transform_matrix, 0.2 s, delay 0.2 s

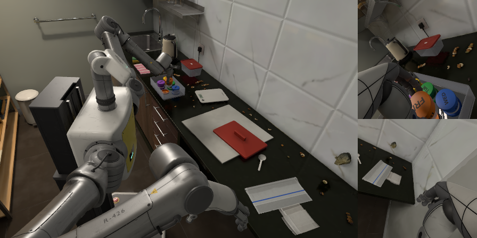R 402 -379 316, 0 0 -100, 100 0 0, 104, tips 9 -10 133, 25 112 135, 6 113 135, -11 113 131. L 258 701 124, 1 13 -99, -10 -99 -13, 49, tips 13 -16 134, 26 -80 136, 7 -82 135, -11 -46 60. Base. Camera 291 -676 855, 3 79 -61, 100 0 4
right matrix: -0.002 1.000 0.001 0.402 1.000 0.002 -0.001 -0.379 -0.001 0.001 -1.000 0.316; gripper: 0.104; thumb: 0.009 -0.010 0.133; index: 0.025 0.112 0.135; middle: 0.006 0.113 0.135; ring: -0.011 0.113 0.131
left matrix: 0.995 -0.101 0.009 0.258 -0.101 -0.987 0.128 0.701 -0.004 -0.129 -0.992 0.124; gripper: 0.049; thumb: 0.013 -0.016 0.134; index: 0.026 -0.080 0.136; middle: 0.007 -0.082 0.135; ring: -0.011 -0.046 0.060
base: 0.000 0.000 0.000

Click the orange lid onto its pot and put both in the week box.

right matrix: -0.002 1.000 0.001 0.402 1.000 0.002 0.000 -0.379 0.000 0.001 -1.000 0.316
left matrix: 0.996 -0.084 0.008 0.229 -0.085 -0.987 0.136 0.719 -0.004 -0.136 -0.991 0.118; gripper: 0.034; thumb: 0.011 -0.031 0.132; index: 0.025 -0.073 0.135; middle: 0.007 -0.075 0.134
